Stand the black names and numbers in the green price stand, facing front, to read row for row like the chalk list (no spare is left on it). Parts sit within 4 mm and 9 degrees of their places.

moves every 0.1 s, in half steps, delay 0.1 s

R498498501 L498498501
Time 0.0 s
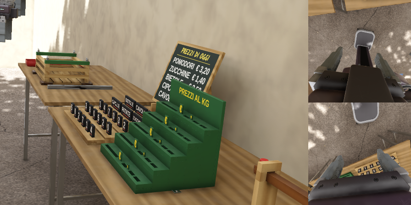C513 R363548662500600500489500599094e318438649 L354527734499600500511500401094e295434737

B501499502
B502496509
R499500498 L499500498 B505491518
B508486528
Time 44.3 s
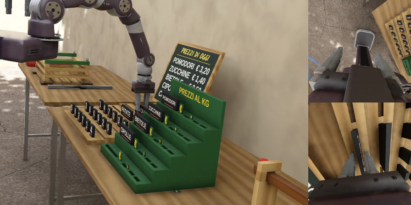C513 R497620722500600500408500462028e465504698 L349527743500600499593500463094e318434692

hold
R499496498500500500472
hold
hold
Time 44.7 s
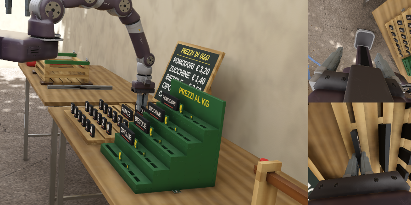C513 R497620722500600500408500462009e465504698 L349527743500600499593500463094e318434692

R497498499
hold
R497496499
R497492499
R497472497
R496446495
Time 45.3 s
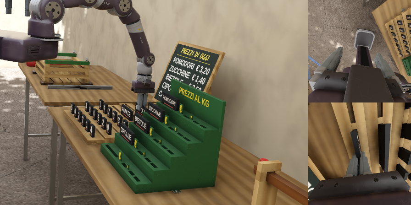C513 R497619722500600500408500462009e465504698 L349527743500600499593500463094e318434692

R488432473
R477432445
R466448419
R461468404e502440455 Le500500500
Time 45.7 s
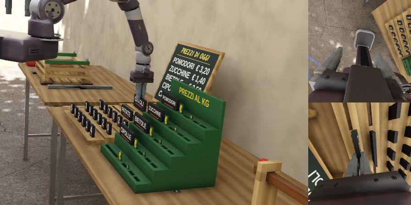C513 R494606714501600500408501462010e463490694 L349527743500600499593500463094e318434692

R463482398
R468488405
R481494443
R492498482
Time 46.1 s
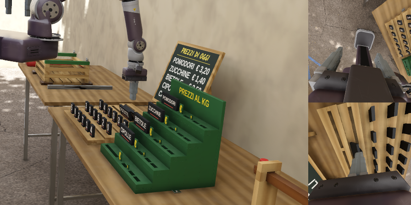C513 R487602694500600501408500462000e463479683 L349527743500600499593500463094e319434693

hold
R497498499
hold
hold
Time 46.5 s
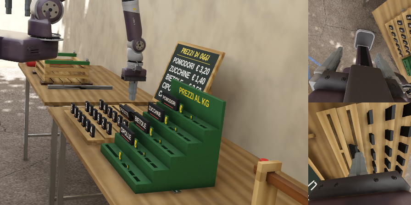C513 R486602694500600500408500462000e464479682 L349527743500600499593500463094e319434692

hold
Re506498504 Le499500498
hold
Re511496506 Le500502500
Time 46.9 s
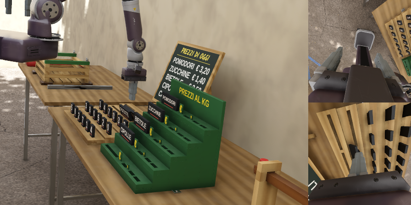C513 R486602694500600500408500462000e464478682 L349527743500600499593500463094e318434692

R497498499501500497528
R497504499504500494500
R497508503506500489500e507502506 Le500502500
R499514503508500479500e511504510 Le500504500
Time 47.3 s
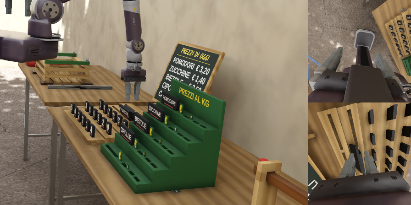C513 R486603694503600502408503462028e465478683 L349527743500600499593500463094e318435692

R502520499511500471500
R501522497511500466500
R500520500511498466500
R499520503514498467500
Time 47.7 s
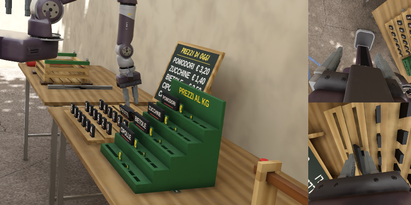C513 R487608694524597509411525462028e467481685 L349527743500600499593500463094e318435692

R500520500514500467500
R498518501513500470500
R498514501512500473500
R498510501508500479500
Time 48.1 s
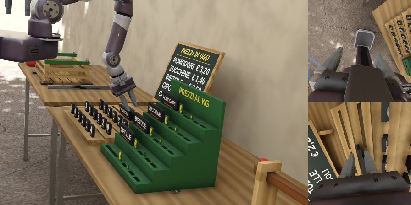C513 R487612695545588518419548465028e468490688 L349527743500600499593500463094e318435692

R498506501505500487500
hold
R499498498501500497500
hold
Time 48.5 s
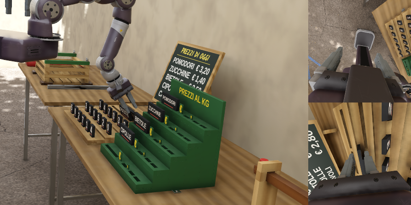C513 R487613695552583521424556467028e469497689 L349527743500600499593500463094e318435692

hold
R506512504
R514524507503500501500
R519524507
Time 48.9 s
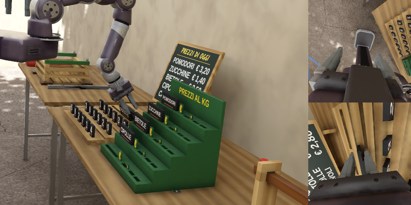C513 R488615696552583521424556467028e469498689 L349527743500600499593500463094e318435692

R516520506
R508510503
R498502501500502500500
hold
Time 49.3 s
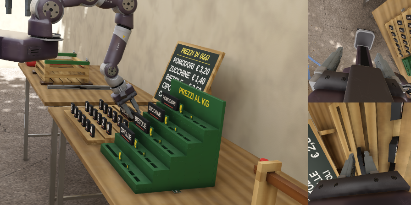C513 R491619697552583522424556468028e470502689 L349527743500600499593500463094e318435692

hold
hold
R497498497500500500472
hold
hold
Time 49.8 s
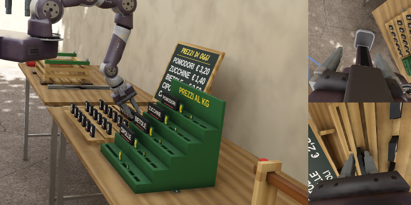C513 R491619697552583521423556468016e470502689 L349527743500600499593500463094e318435692

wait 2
R497496499
R497490499
R495466498
R490442492
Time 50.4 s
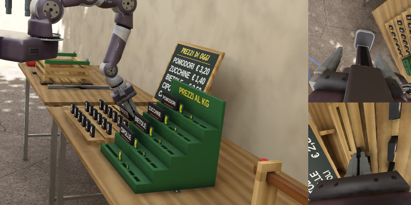C513 R491619697552583521423556468009e470501689 L349527743500600499593500463094e318435692

R479424479495500509500
R472418462491500519500
R464434435490500526500
R459460409489500529500
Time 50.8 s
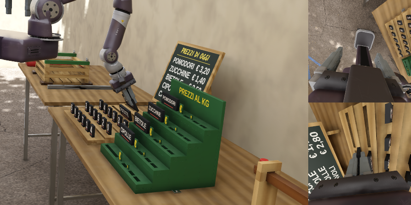C513 R487604693546587519420550467009e467484684 L349527743500600499593500463094e318435692

R457484396487500530500
R457496390485500531500
R459506389485500531500
R458510392485500531500
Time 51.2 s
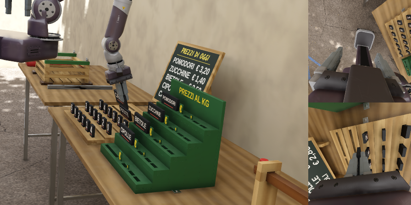C513 R479599672526596511411528463009e468473666 L349527743500600499593500463094e318435692

R459510391485500529500
R465508389486502528500
R475508391491502519500
R484508391495500509500
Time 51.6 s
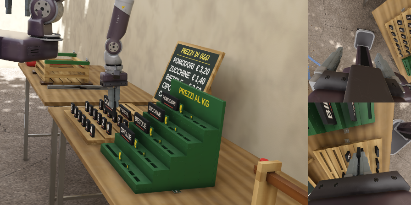C513 R470601648504600502408505461009e469473647 L349527743500600499593500463094e318435692

R494508391
R505506390
R518504395
R531506398
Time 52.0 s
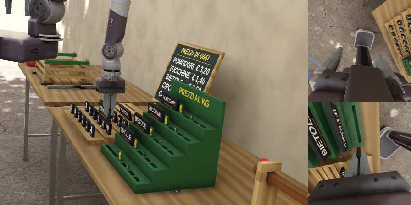C513 R469603625500600501408501461009e465475626 L349527743500600499593500463094e318435692

R544516403
R550528412
R535552436
R520568462
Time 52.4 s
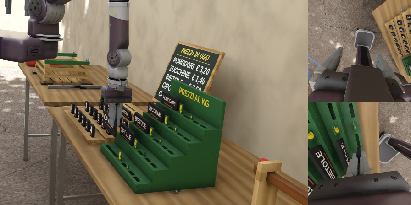C513 R477607604500600501408500461009e463481613 L349527743500600499593500463094e318435692

R508558483
R503538497
R498518501
hold
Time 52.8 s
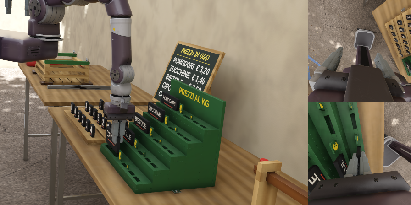C513 R480619599500600500408500461009e466493609 L349527743500600499593500463094e318435692

R498500501
hold
hold
R499502503
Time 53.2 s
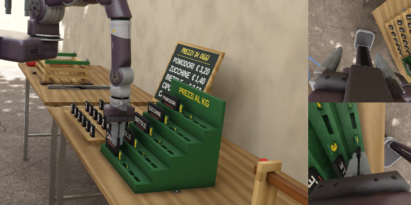C513 R480620599500600500408500461009e466494609 L349527743500600499593500463094e318435692

R500506504500502500500
R499508503
R498508501
R496508502
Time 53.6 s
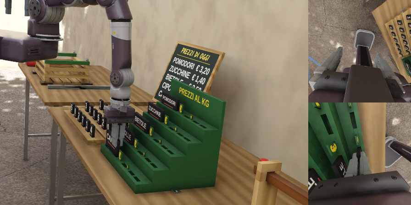C513 R480622599500600500408500462009e466495609 L349527743500600499593500463094e318435692

R498510501
R500510500
R501508502
R500508500
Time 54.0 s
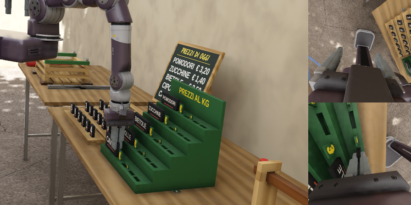C513 R480624599500600500408500462009e466498608 L349527743500600499593500463094e318435692

R498508501
R498506501
hold
hold
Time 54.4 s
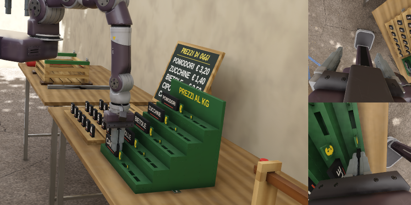C513 R480626599500600500408500462009e467499608 L349527743500600499593500463094e318435692

R500498500
hold
hold
hold
